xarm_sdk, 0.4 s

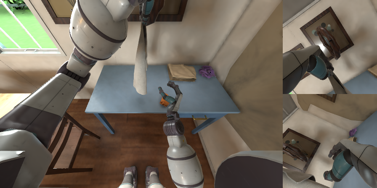R 507 -154 1097, 84 52 17, 53 -85 -1, 59, tips 21 18 153, 30 97 155, 5 98 155. L 619 -17 1422, 53 -3 -85, -85 4 -53, 0, tips 20 -47 154, 30 -59 154, 5 -63 155. Base. Head 0 52. Camera 100 0 1543, 61 0 -79, 0 -100 0
right.set_servo_cartesian([506.8, -153.9, 1096.7, -3.3, -80.2, -144.6])
right.set_gripper_position(420)
right.move_thumb(21.2, 18.5, 153.1)
right.move_index(30.1, 97.4, 154.5)
right.move_middle(5.3, 97.9, 154.6)
left.set_servo_cartesian([619.0, -16.8, 1421.9, -148.0, -0.2, -92.7])
left.set_gripper_position(0)
left.move_thumb(19.8, -46.9, 153.5)
left.move_index(29.6, -58.8, 153.7)
left.move_middle(5.5, -62.7, 155.2)
base.move(0.0, 0.0, 0.0)
head.move(0.1, 52.1)

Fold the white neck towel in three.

right.set_servo_cartesian([508.0, -147.8, 1101.3, -1.7, -79.7, -147.2])
right.set_gripper_position(419)
right.move_thumb(21.3, 18.2, 153.1)
right.move_index(30.1, 97.6, 154.6)
right.move_middle(5.3, 98.0, 154.6)
left.set_servo_cartesian([618.1, -15.8, 1421.9, -147.5, -0.2, -92.7])
left.move_thumb(21.9, -57.4, 150.7)
left.move_index(29.2, -54.2, 151.9)
left.move_middle(5.9, -58.1, 153.1)
head.move(0.2, 52.1)
